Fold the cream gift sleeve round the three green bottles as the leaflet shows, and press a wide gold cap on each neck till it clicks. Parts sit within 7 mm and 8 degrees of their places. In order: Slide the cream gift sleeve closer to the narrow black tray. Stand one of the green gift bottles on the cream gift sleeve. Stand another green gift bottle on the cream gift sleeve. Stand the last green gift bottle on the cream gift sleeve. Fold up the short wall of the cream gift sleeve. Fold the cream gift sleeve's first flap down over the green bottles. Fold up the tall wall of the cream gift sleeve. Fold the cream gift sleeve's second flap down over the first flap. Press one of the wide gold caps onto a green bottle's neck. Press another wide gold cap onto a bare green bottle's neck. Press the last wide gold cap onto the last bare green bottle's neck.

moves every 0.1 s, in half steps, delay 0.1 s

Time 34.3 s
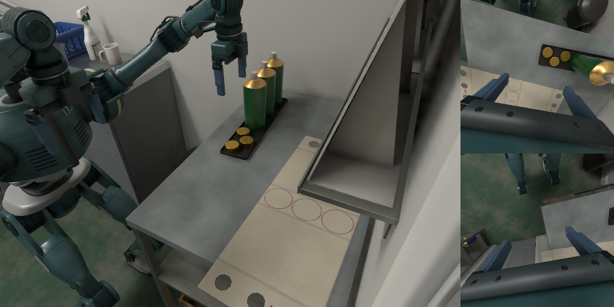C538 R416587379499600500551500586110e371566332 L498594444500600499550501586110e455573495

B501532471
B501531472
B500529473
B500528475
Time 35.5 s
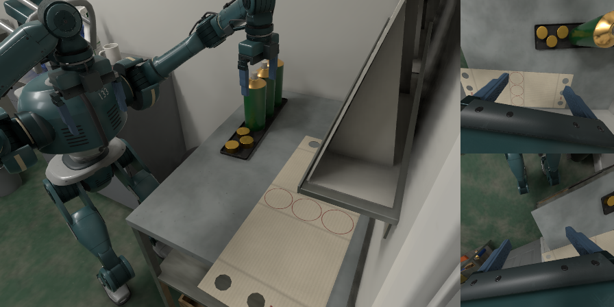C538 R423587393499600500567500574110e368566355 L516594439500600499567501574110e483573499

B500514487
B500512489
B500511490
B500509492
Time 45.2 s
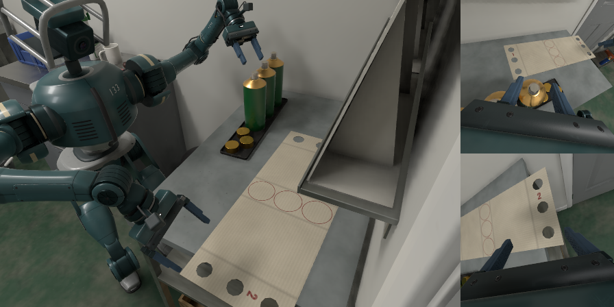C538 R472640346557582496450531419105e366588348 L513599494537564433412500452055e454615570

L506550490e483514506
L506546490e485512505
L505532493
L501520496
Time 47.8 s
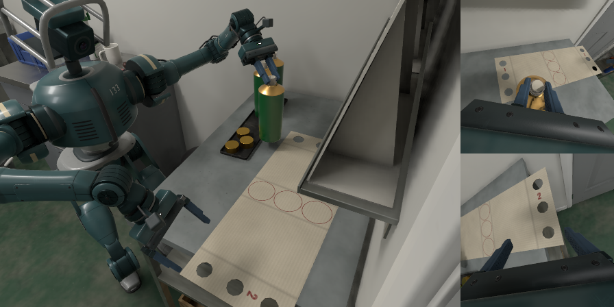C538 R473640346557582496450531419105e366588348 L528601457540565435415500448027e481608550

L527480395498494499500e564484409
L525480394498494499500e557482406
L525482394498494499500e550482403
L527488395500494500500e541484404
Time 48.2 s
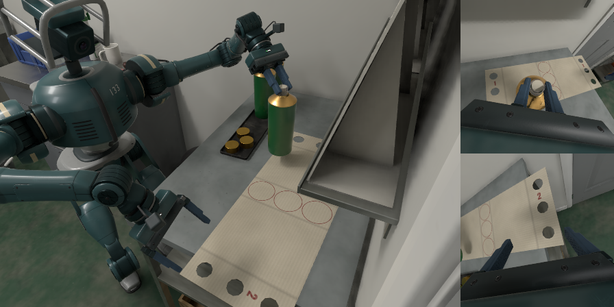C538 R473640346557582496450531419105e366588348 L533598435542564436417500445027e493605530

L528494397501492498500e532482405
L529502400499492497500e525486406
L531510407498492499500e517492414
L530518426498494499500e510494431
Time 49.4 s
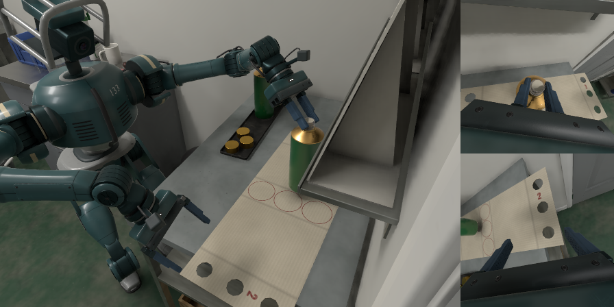C538 R473640346557582496450531419105e366588349 L544605405547564440421500438027e499602503

hold
hold
hold
L497494501
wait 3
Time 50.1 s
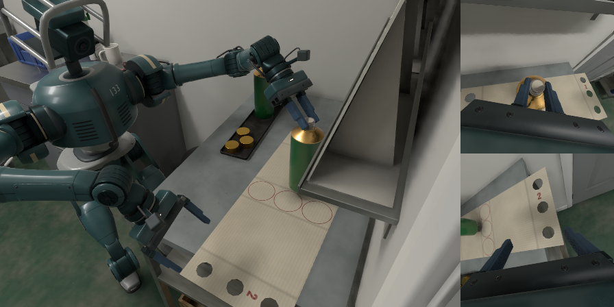C538 R473640346557582496450531419105e366588349 L544604405547564440421500438027e499602503

L502498490
L506500479
L512504460
L518506445
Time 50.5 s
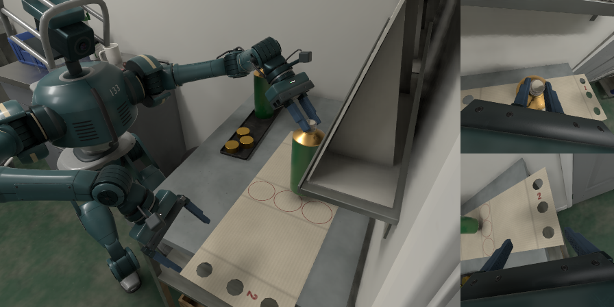C538 R473640346557582496450531419105e366588349 L545605402547564440421500438027e499602501

L521508437
L519506441
L515506457
L510504470
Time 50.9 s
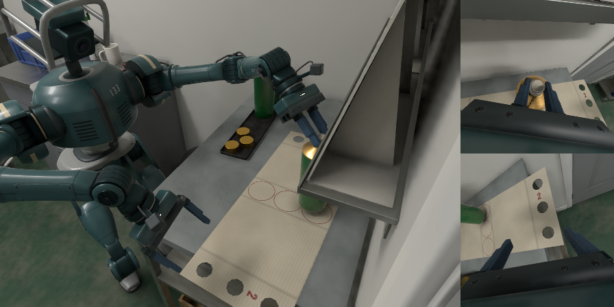C538 R473640346557582496450531419105e366588349 L549607389547564440421500438027e499601488

L507508481
L504510484
L503510493
L501508496
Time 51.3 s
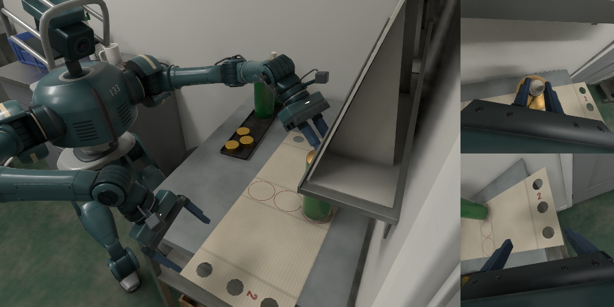C538 R473640346557582496450531419105e366588349 L551610385547564440421500438027e498602483

hold
L500500500500500500523
L500500500
hold
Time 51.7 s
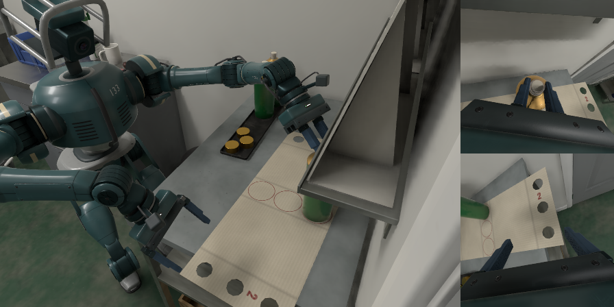C538 R473640346557582496450531419105e366588349 L551610385547564440421500438032e498602483

hold
hold
hold
hold
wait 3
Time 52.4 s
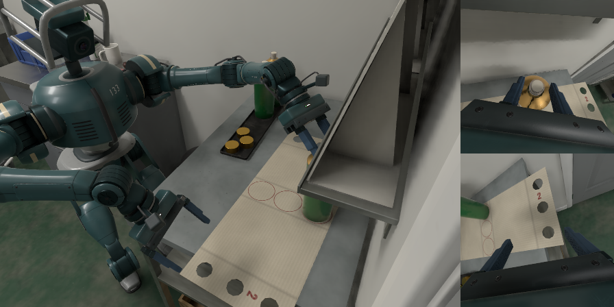C538 R472640346557582496450531419105e366588349 L551611385547564440421500438050e498602483

L500502500
hold
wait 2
L498490506500500500505
L492474514
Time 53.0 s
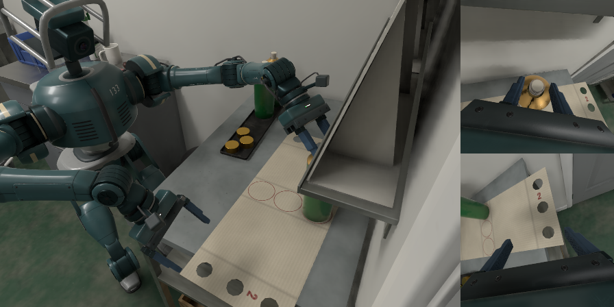C538 R472640346557582496450531419105e366588349 L551611385547564440421500438050e498603483

L483452527
L474438543
L474440571502498501500
L475452594
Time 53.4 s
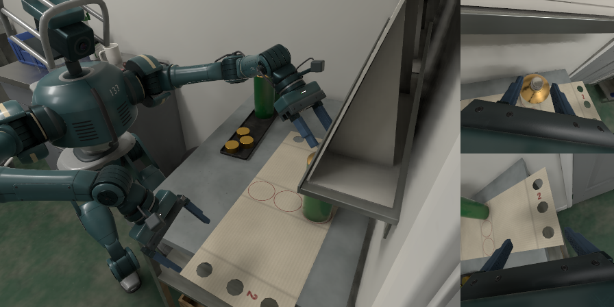C538 R472640346557582497450531419105e366588349 L547601392547564440421500438055e498599491

L476470607503498503500
L477480611503496503500
L477488611503496503500
L476492613503498503500
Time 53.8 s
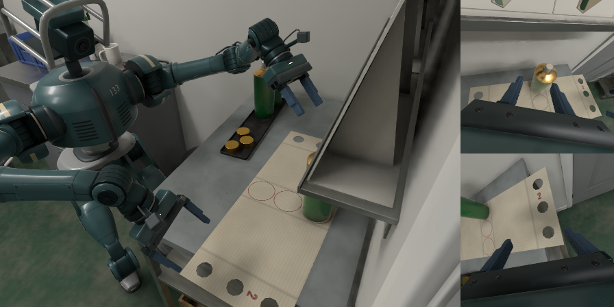C538 R472640346557582497450531419105e366588349 L543595411548566442423500436055e499599504

L476494613503498503500
L475498615505498504500
L476502613505498504500
L475506615503498503500
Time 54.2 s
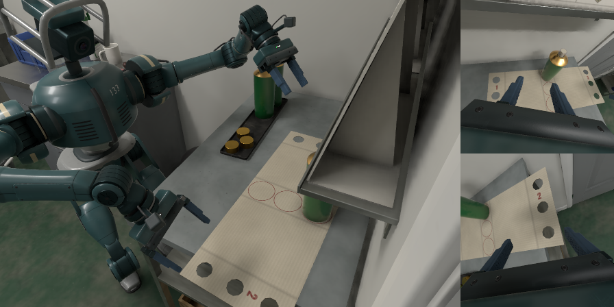C538 R472640346557582497450531419105e366588349 L537593437548568444424500435055e494602528

L475508615503496503500
L474508613
L475508611503498503500
L476508613503498503500
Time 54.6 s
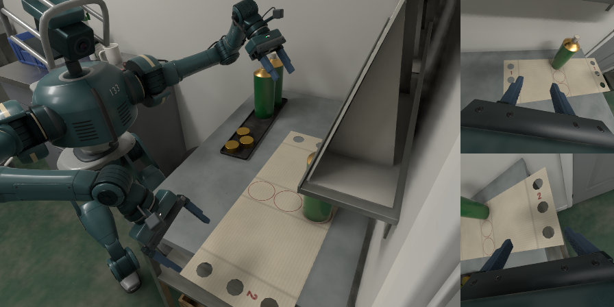C538 R472640346557582497450531419105e366588349 L533594458548569446425500433055e487605542

L476508613503498503500
L476508613503498503500
L477506611503498503500
Re498500499 L477504611503496503500e443526546
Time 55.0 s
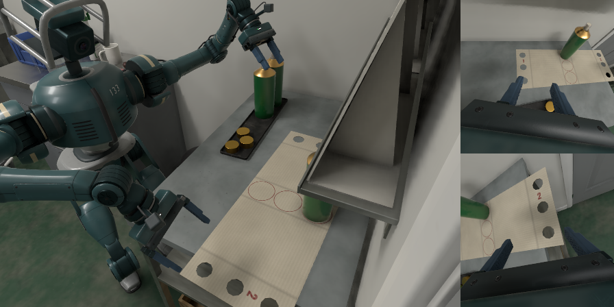C538 R472640346557582497450531419105e366588349 L528596485548571448427500432055e471610560

L478502610
L480500604504498501500
L482498592504498501500
L486496572
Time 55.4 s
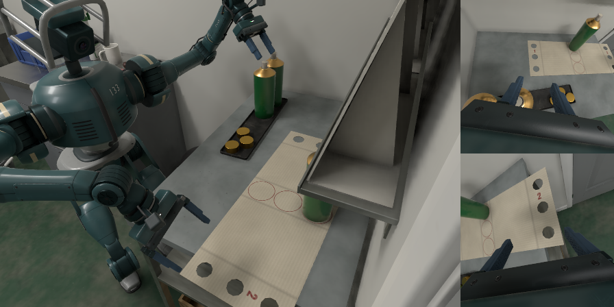C538 R472640346557582496450531419105e366588349 L523596507548572450428500431055e460615567

L491498548
L494500530
L497500514
hold
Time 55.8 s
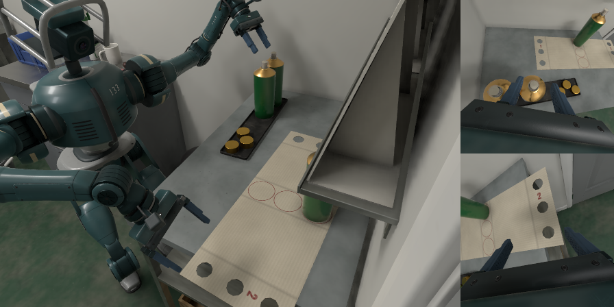C538 R472640346557582496450531419105e366588349 L522596516548572450428500431055e457616569

hold
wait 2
L503508499
L506520496e498508499
L507536492
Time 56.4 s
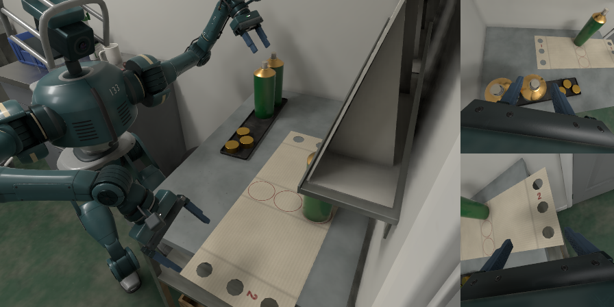C538 R472640346557582496450531419105e366587349 L522597516548573451428500431055e457617569

L512546487500500500500
L511550489
L511544489
L507532492
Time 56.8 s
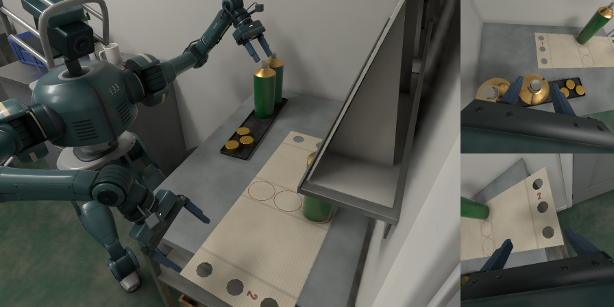C538 R472640346557582496450531419105e366587349 L524606514548573451428500430055e452619570

L504520495
hold
hold
L500500500
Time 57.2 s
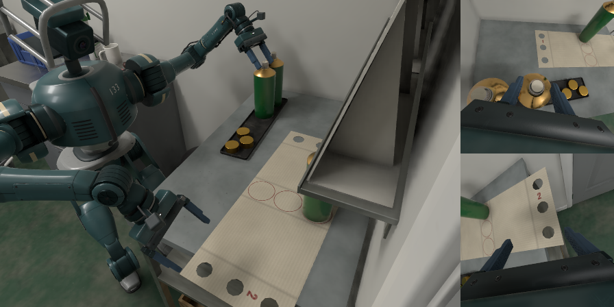C538 R472640346557582496450531419105e366587349 L525610513548573451428500430055e451620571

L500500500500500500462
hold
hold
hold
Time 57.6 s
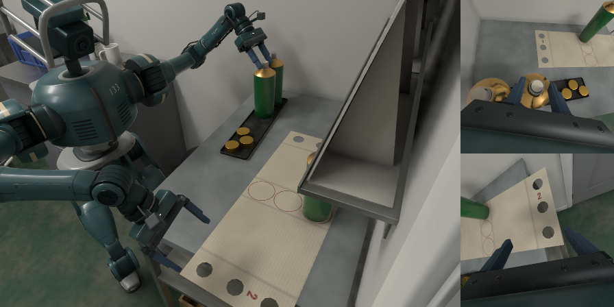C538 R472640346557582496450531419105e366587349 L525610513548573451428500430036e451620571

hold
hold
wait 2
L500488500
L501474496
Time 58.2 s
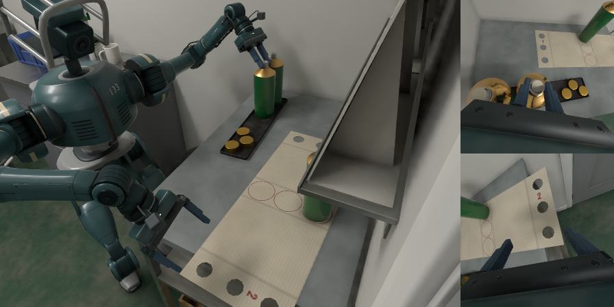C538 R472640346557582496450531419105e366587349 L525610513548573451428500430027e452620571

L503456477
L503450454
L505462424498502499500
L507484402e558480469
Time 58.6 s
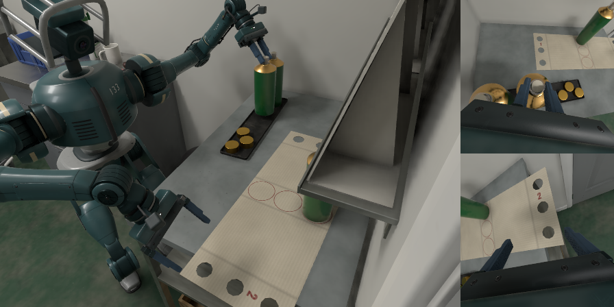C538 R473640346557582496450531419105e366587349 L525603509547573451428500431027e458616568

L506498388500504500500e559482466
L507502386e559480459
L506500388500504500500
L506500388
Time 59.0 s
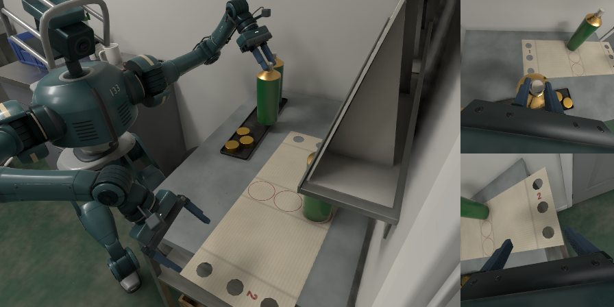C538 R473640346557582496450531419105e366588349 L527602484546574450427500432027e473610558

L508500389500504500500
L506500388
L507500391
L508500389498502499500
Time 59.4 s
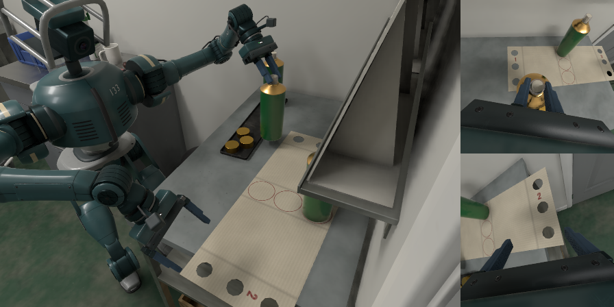C538 R473640346557582496450531419105e366588349 L528603464545574449425500434027e483607548

L508502389500504500500e547480420
L506502388500504500500e542478418
L506498393
L506498399498502499500
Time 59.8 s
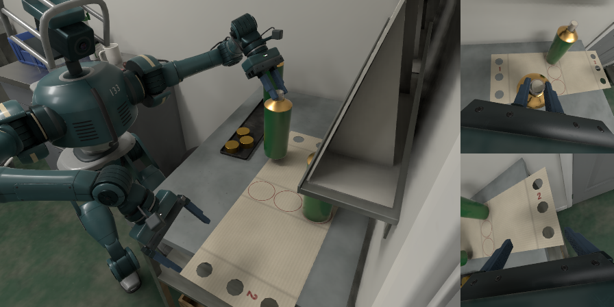C538 R473640346557582496450531419105e366588349 L530604440543574449424500435027e493603531

L506498414
L503498432500502500500
L503496456501502498500
L502496475
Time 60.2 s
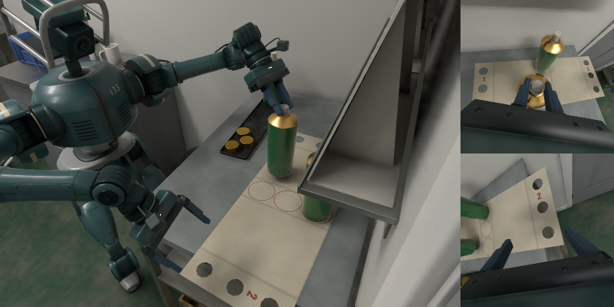C538 R473640346557582496450531419105e366587349 L531605421543574448423499436027e498601515

L502496490
hold
hold
hold
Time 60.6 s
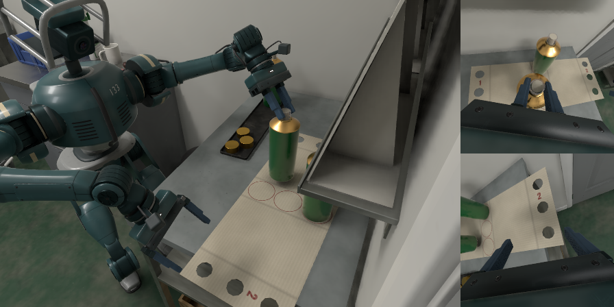C538 R473640346557582496450531419105e366587349 L531605418543574448423500436027e498600512

hold
hold
hold
L497494501
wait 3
L500498489
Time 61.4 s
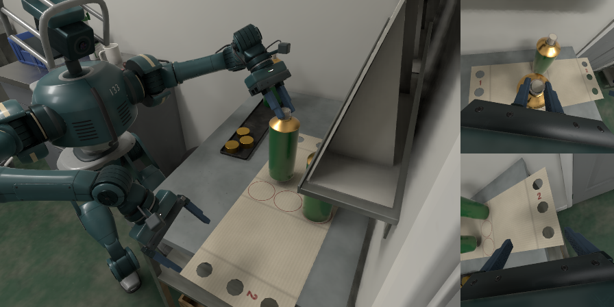C538 R473640346557582496450531419105e366588349 L531604418543574448423500436027e498600512

L501500477
L503504454
L505506439
L504508431
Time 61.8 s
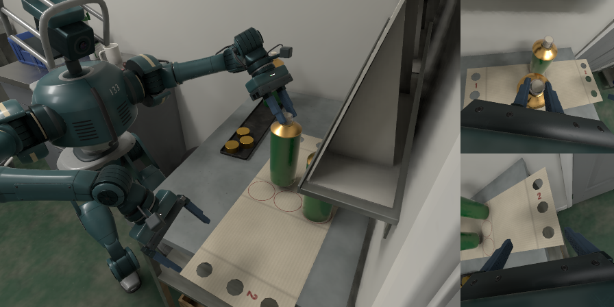C538 R473640346557582496450531419105e366588349 L532605411543574448423500436027e499600507

L505508435
L504506448
L502504462
L501506477
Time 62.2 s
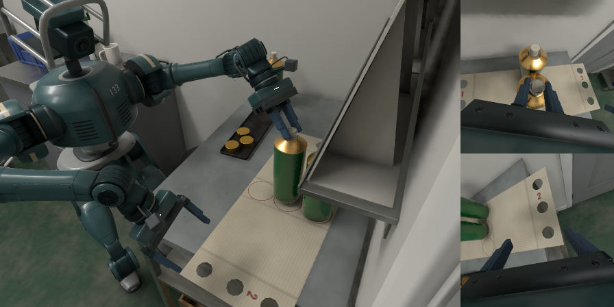C538 R473640346557582496450531419105e366587349 L533608399543574448423500436027e499599496

L502510486
L503512493
L501510496
hold
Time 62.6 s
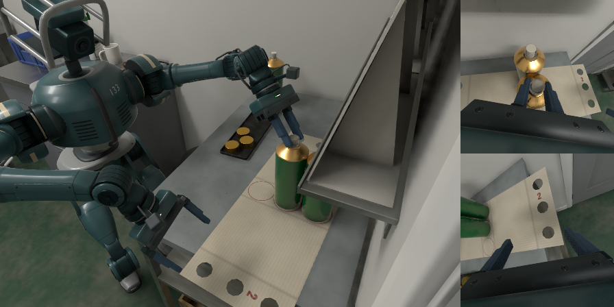C538 R473640346557582496450531419105e366587349 L533611395543574448423500436027e499600492

L500502500500500500523
hold
hold
hold
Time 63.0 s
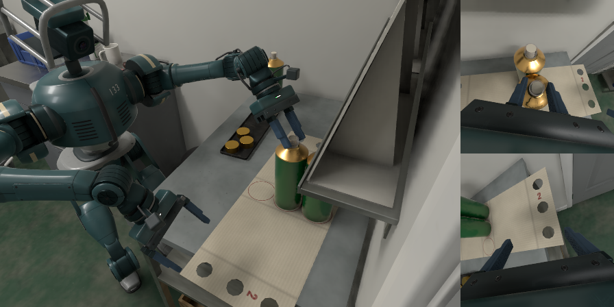C538 R472640346557582496450531419105e366587349 L533611395543574448423500436042e499601492

hold
hold
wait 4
L500502500
hold
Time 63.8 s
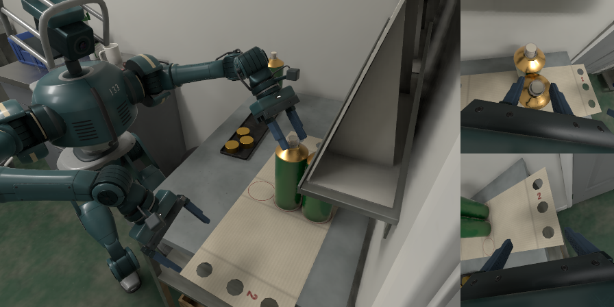C538 R472640346557582496450531419105e366588349 L533611395543574448423500436050e499601492

hold
hold
L497488503500500500505
L494474510e498482506
L486452524
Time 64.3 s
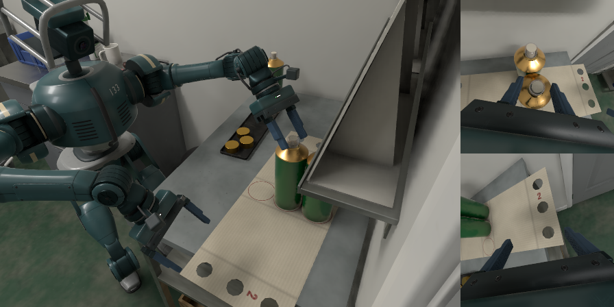C538 R473640346557582496450531419105e366588349 L533610396543574448423500436055e499601492

L482440545
L484448571498500499500
L490466595
L497484609498498499500
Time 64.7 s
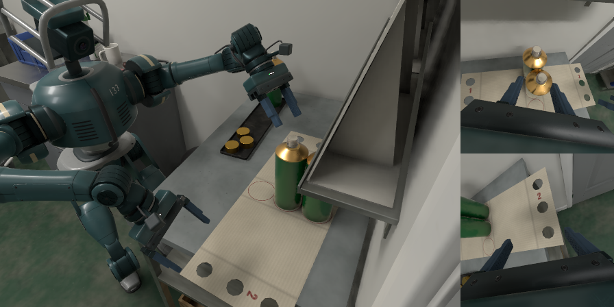C538 R472640346557582497450531419105e366588349 L530599410544573447423500436055e498597504

L500494612498498499500
L500500612498498499500
L500500612499498497500
L500498612499498497500
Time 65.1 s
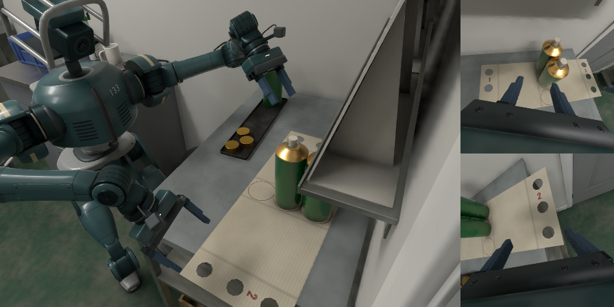C538 R472640346557582497450531419105e366588349 L530598433546571447424500435055e495601524

L500498612498498499500
L502498613498498499500
L502500613498498499500
L500498612498498499500
